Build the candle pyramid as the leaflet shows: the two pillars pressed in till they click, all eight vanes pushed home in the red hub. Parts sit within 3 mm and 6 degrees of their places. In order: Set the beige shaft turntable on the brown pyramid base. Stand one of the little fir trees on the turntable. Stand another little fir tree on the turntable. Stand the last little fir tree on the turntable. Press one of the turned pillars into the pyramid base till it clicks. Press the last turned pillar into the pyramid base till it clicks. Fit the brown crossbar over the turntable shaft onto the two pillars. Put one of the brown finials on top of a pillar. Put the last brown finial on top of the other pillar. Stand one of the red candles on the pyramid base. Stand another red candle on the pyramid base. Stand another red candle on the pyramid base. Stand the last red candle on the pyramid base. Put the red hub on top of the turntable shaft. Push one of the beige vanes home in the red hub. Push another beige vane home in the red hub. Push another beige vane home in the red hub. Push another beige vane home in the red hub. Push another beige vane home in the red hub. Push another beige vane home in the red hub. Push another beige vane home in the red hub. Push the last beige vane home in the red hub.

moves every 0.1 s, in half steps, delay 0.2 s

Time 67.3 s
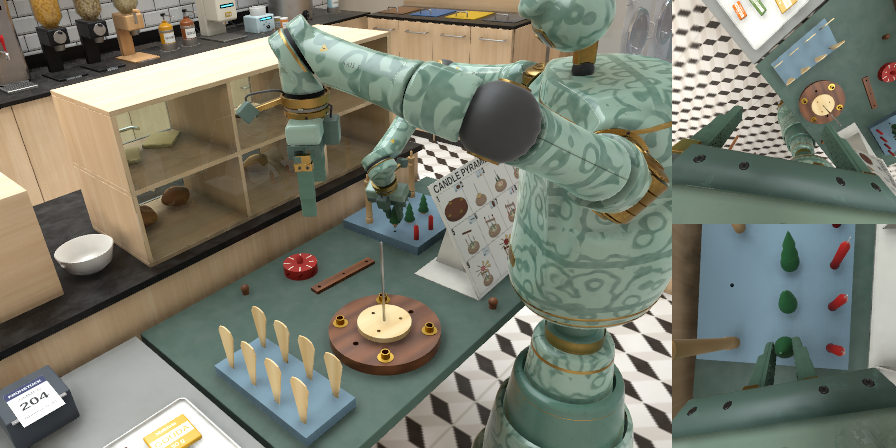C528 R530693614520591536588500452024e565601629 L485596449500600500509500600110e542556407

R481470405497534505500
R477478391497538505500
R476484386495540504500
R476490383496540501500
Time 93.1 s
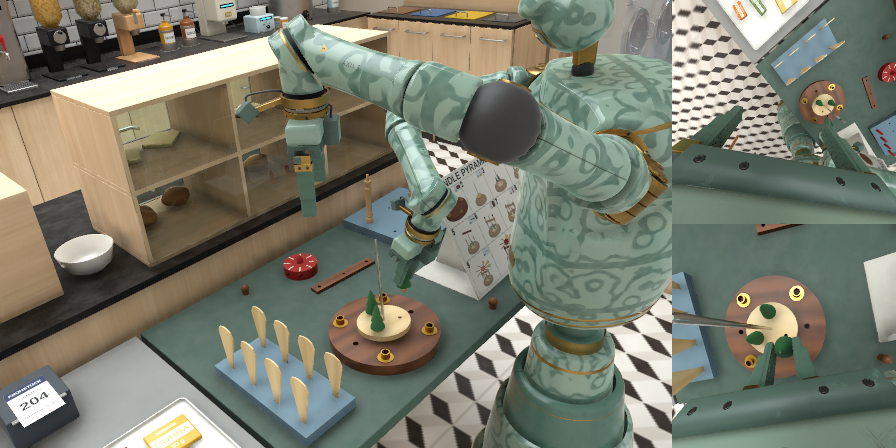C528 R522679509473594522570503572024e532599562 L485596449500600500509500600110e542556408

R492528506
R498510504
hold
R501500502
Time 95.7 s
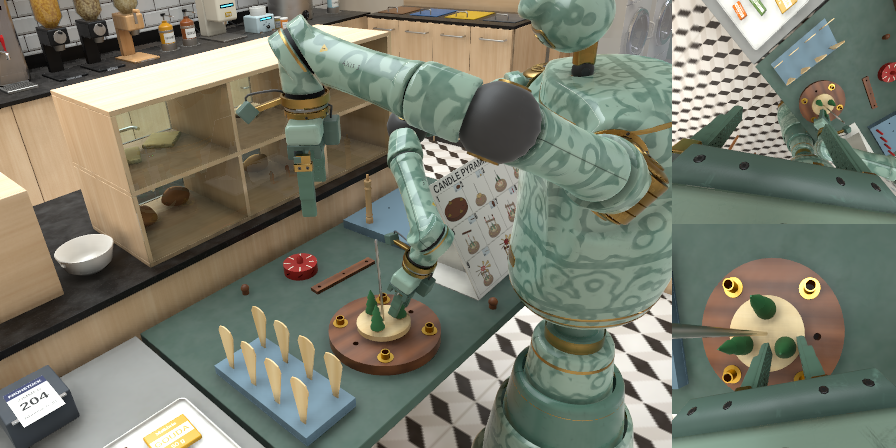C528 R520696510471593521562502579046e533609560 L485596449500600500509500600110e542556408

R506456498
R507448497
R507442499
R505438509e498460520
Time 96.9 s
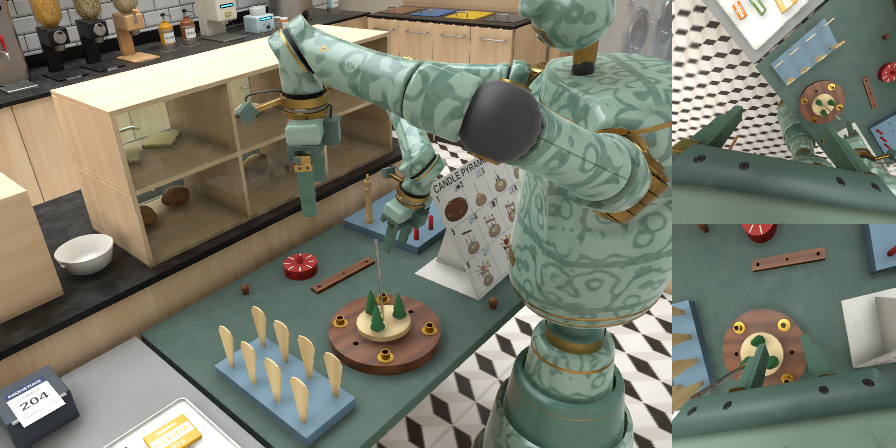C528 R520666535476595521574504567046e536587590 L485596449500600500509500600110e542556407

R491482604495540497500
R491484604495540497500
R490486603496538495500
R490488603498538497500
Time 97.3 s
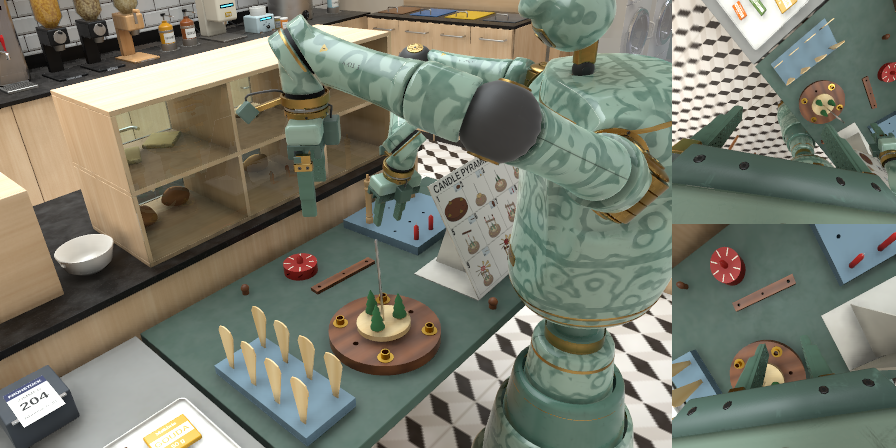C528 R519662554483596521588505546046e544586605 L485596449500600500509500600110e542556407

R490490603498538497500
R490492603498538497500
R490492603499538496500
R490494603500540497500
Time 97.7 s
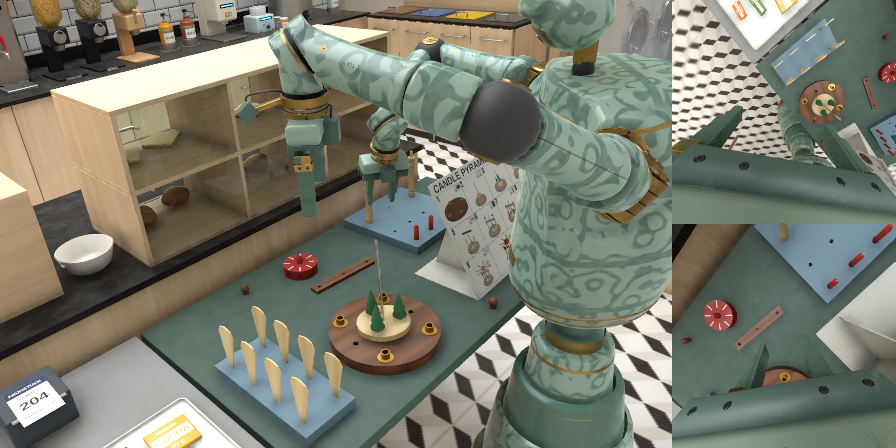C528 R517660575492597521598504520046e555585620 L485596449500600500509500600110e542556407

R490494603500540497500
R490496603502538499500
R490498603503538498500
R490502603505538496500
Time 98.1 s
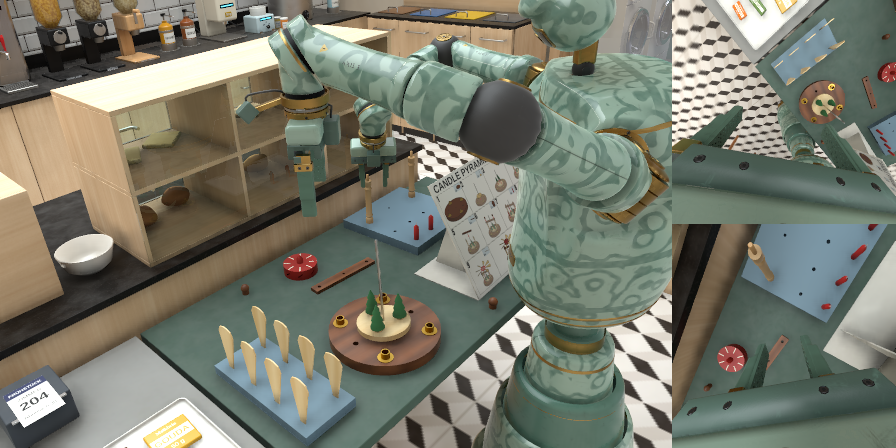C528 R515659597500598521600502492046e566586629 L485596449500600500509500600110e542556407

R490504603505538496500
R491510594503536498500
R493516585504532499500
R496520562504522499500
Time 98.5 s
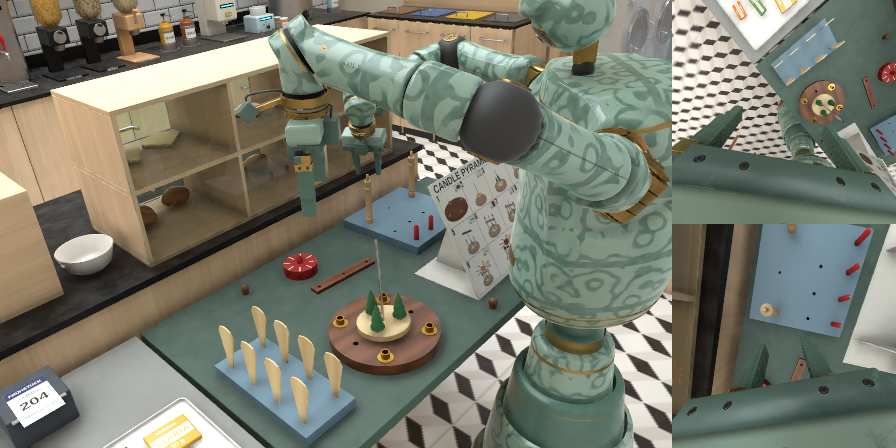C528 R513660618509597521594500465046e571587632 L485596449500600500509500600110e542556407

R499522537
R500514516503502500500
R499506506
R500500500
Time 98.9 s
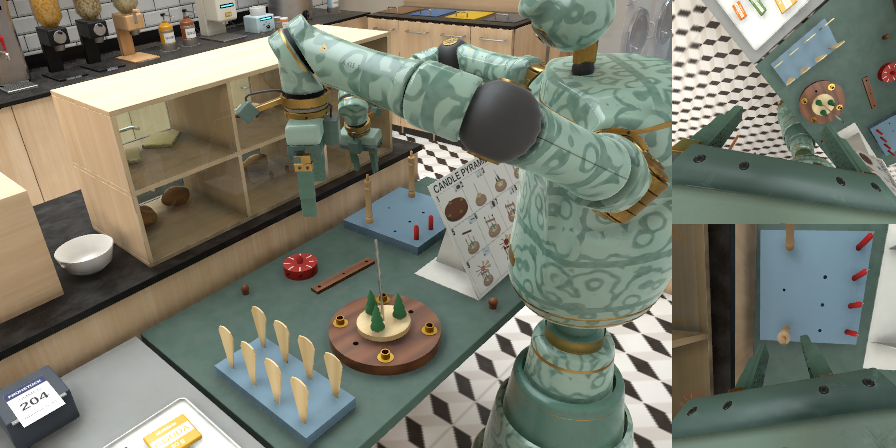C528 R512664630512597522588499453046e572590633 L485596449500600500509500600110e542556407

R502500499500500500500
R502502499
R503514500
R503528500
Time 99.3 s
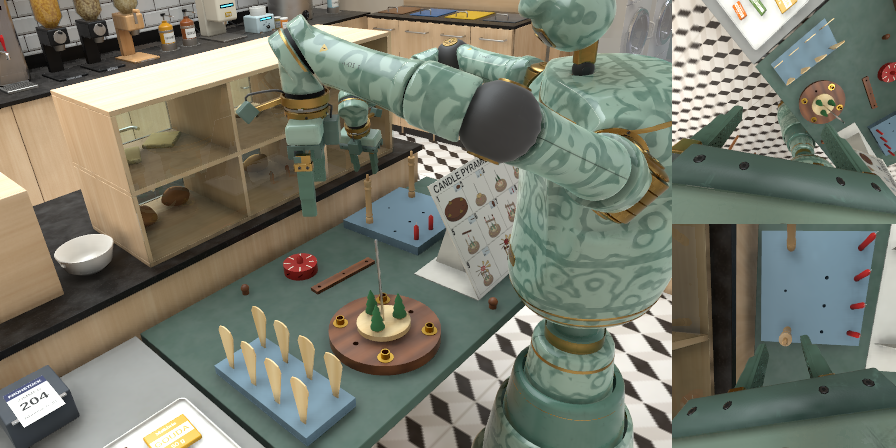C528 R512664630512597522588500452046e572590633 L485596449500600500509500600110e542556407

R502542503
R504550505
R505548506
R504538505
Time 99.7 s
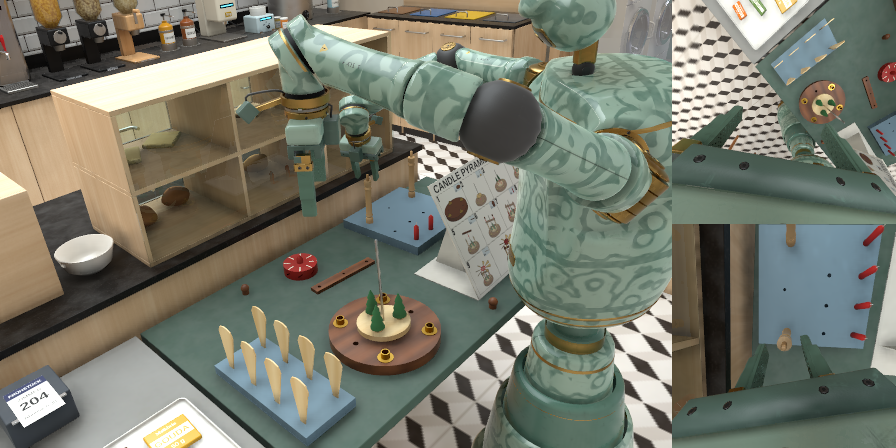C528 R512673630513597522588499452046e571594633 L485596449500600500509500600110e542556407

R502522503
hold
hold
hold
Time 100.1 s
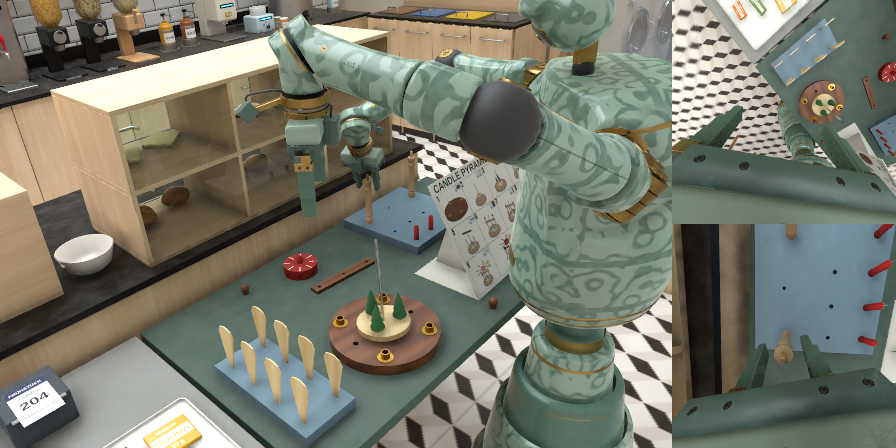C528 R513678631513597522588499452046e570596632 L485596449500600500509500600110e542556407

hold
hold
R500498500
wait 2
R502498499
hold
R500498500500500500460
R500498500500500500460
R500500500500500500472
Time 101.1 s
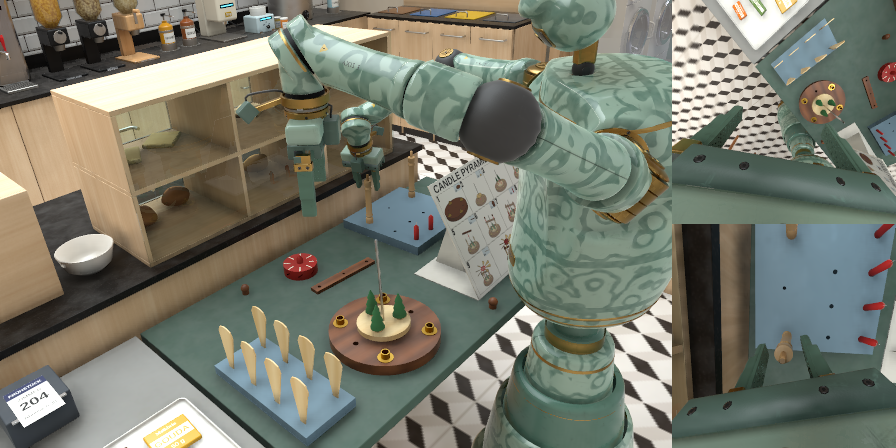C528 R513678631512597522588500452043e570596632 L485596449500600500509500600110e542556407

hold
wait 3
R502486499
R502468499
R500452500
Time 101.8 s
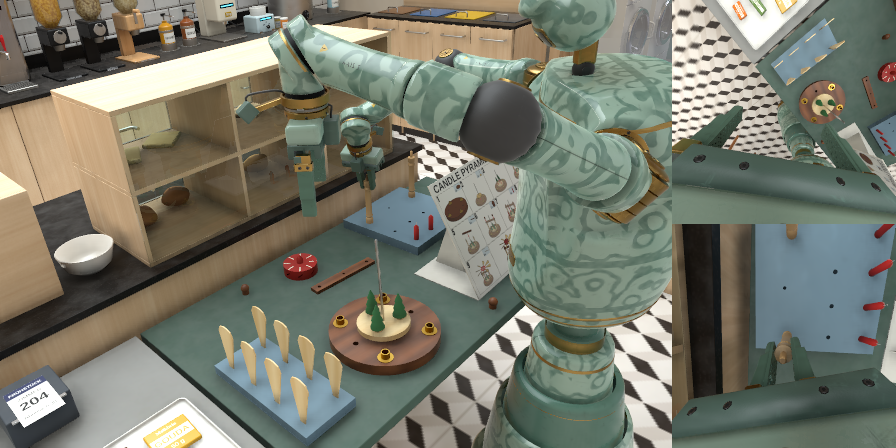C528 R513678631512597522588500452020e570596632 L485596449500600500509500600110e542556407

R500442497500502500500
R494438487498510501500
R486442470497520502500
R473450444498530504500
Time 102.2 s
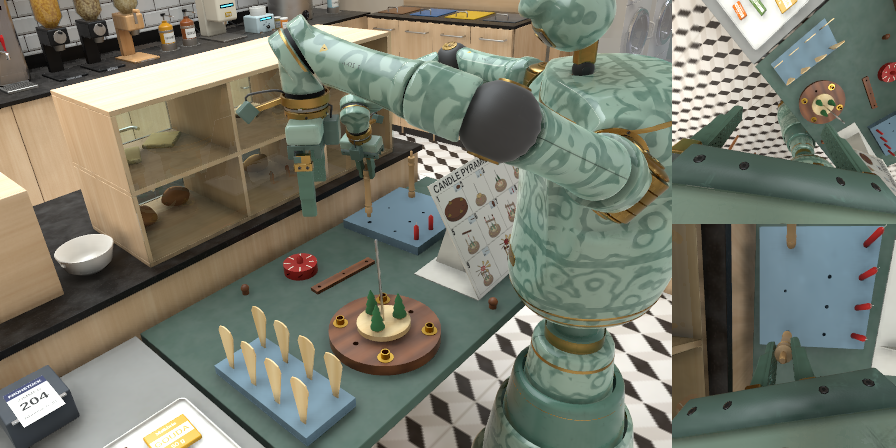C528 R512668631512597522587500451020e572592633 L485596449500600500509500600110e542556407

R465456421498534504500
R461468406498536504500
R461478400497538505500
R466488397495538504500
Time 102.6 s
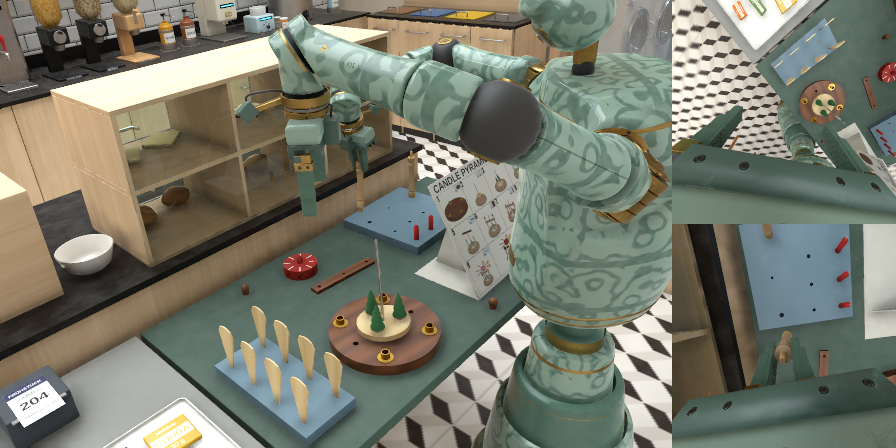C528 R506657618513598518575502434020e567589630 L485596449500600500509500600110e542556407

R470492396495538504500
R471496393495538504500
R473498393497538502500
R477500391497538502500
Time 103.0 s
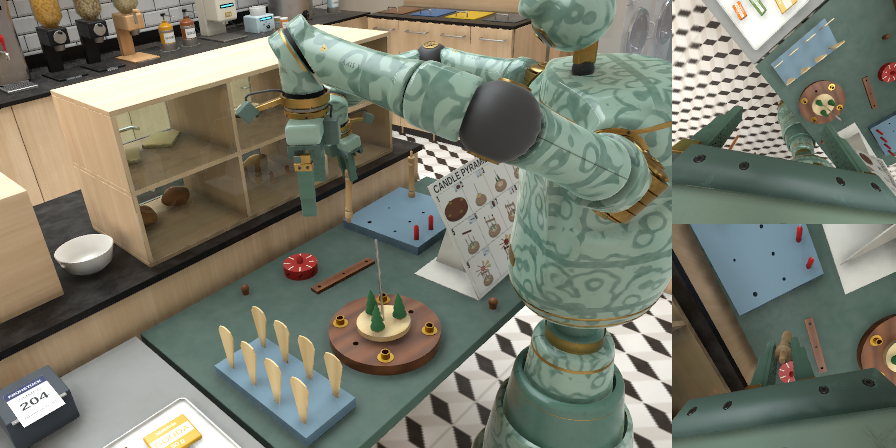C528 R498655594515598510551501414020e553589619 L485596449500600500509500600110e542556407

R481502393497538502500
R483504393498538501500
R485506392498538501500
R488508389497538500500
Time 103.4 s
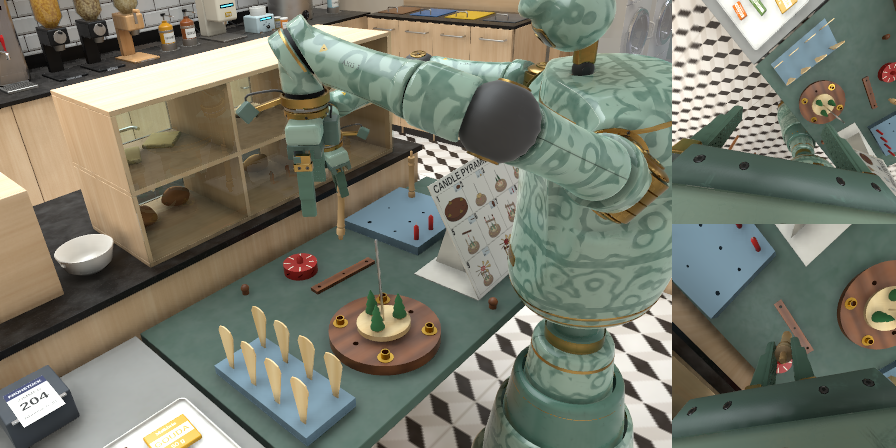C528 R493655572516599505525501403020e544592607 L485596449500600500509500600110e542556407

R492508391497538500500
R497508390497538500500
R498508392497538500500
R499512390498538497500
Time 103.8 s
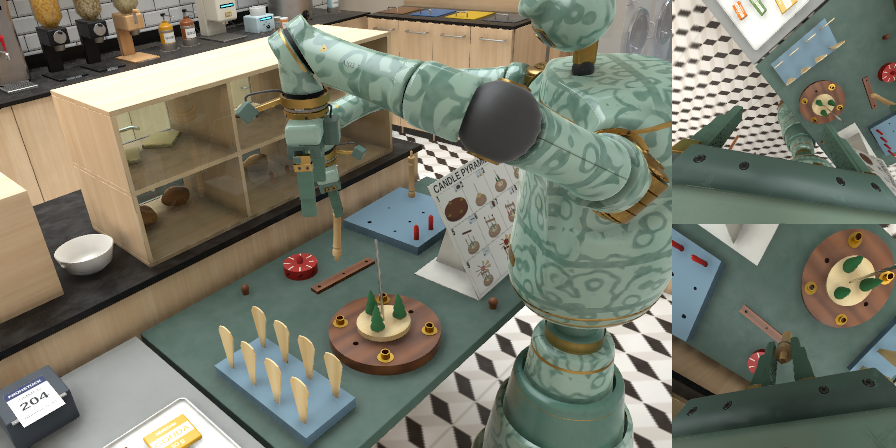C528 R491657552517598500501500400020e539596597 L485596449500600500509500600110e542556407

R502514391498538497500
R507516390499538498500
R509516393499538498500
R513518392499538496500
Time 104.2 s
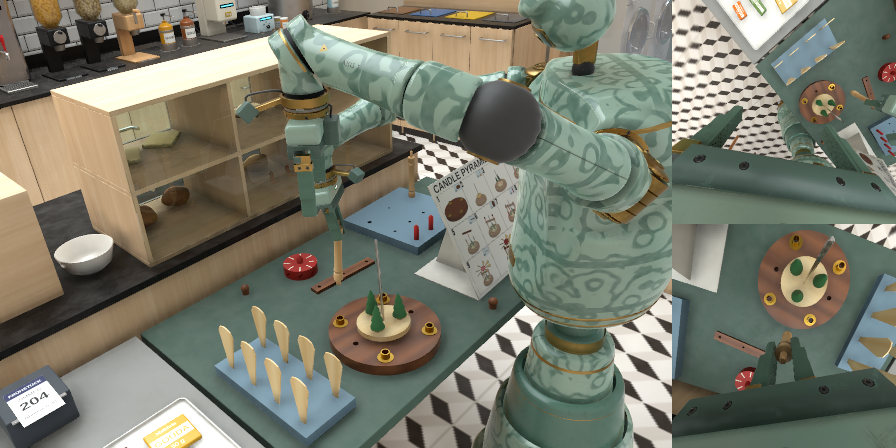C528 R490660529518598493473498404020e534600582 L485596449500600500509500600110e542556407

R516522395498536494500
R517526402499534496500
R518528414498532497500
R515528439499522498500
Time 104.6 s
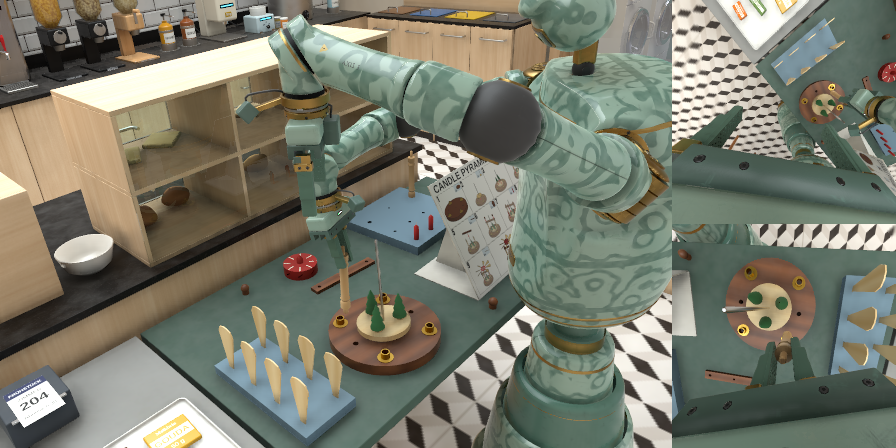C528 R493665504520597487446500416020e533607562 L485596449500600500509500600110e542556407

R509526467
R504516486500502500500
R502506496
hold
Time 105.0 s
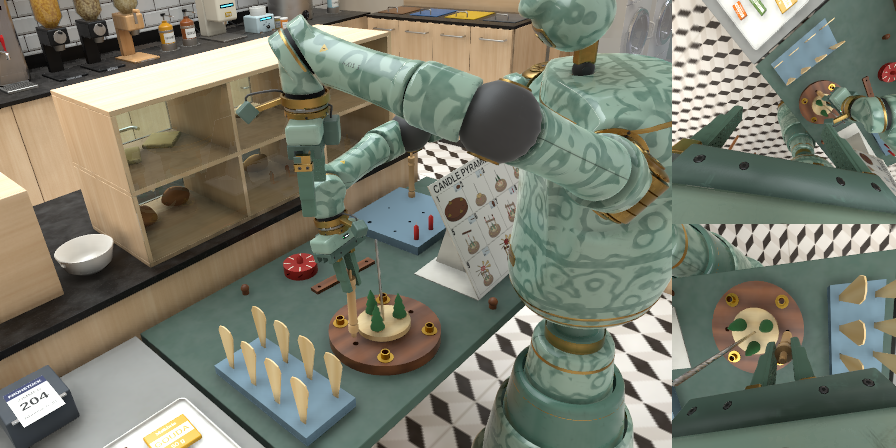C528 R495670495519597485438500421020e534610556 L485596449500600500509500600110e542556407

hold
R501504502498500501500
R503510500
R503514500
R503514500
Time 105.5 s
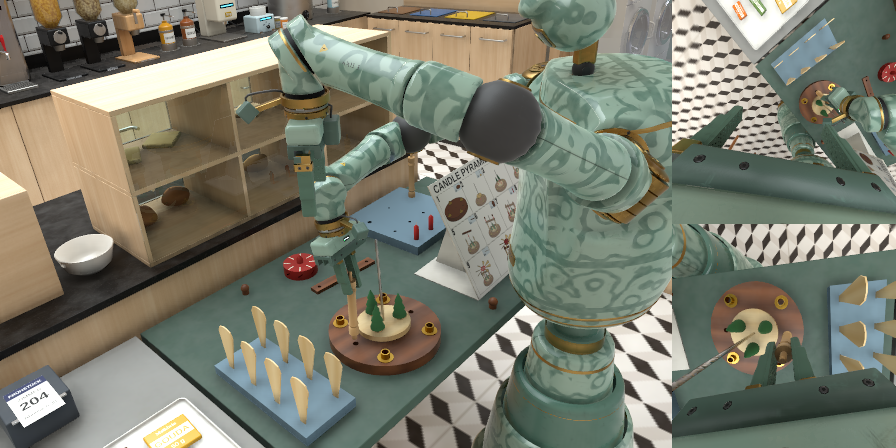C528 R495671495519597485438499421020e534611555 L485596449500600500509500600110e542556407

R500514500
R500514500e503516495
R500516500
R500516500
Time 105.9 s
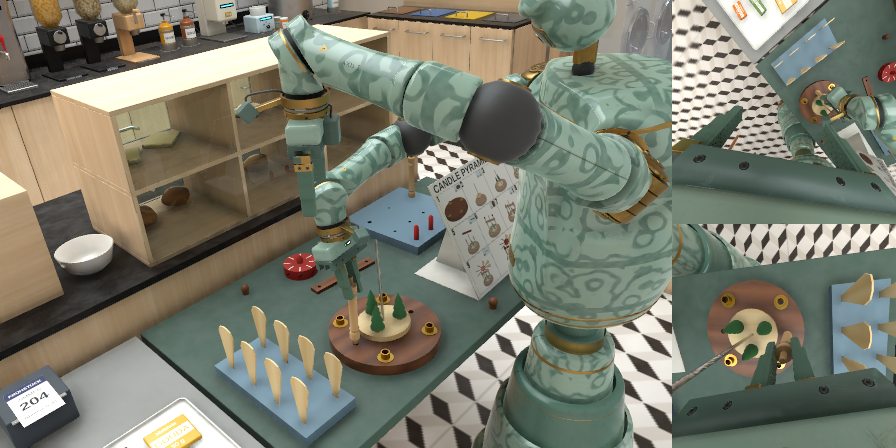C528 R496674495519597484438499421020e535613555 L485596449500600500509500600110e542556407

R500508500
R500502500
hold
hold
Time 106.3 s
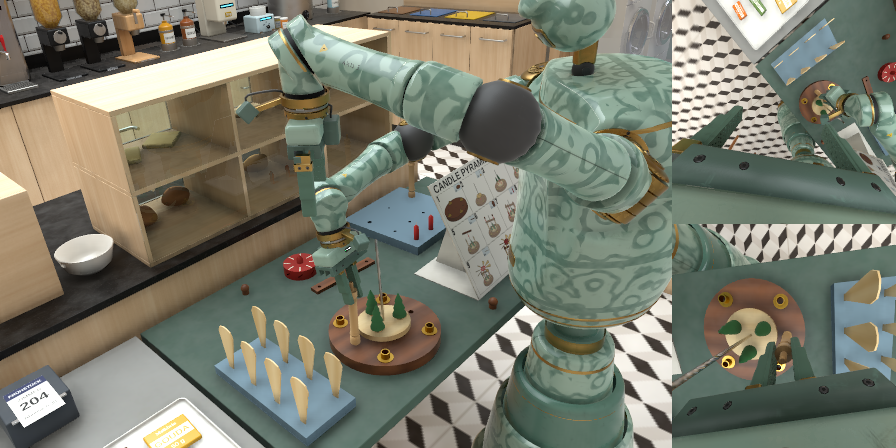C528 R496677495519597484438500421020e535615554 L485596449500600500509500600110e542556407

R500508500
R500514500
R500518500
R500522500
R500524500
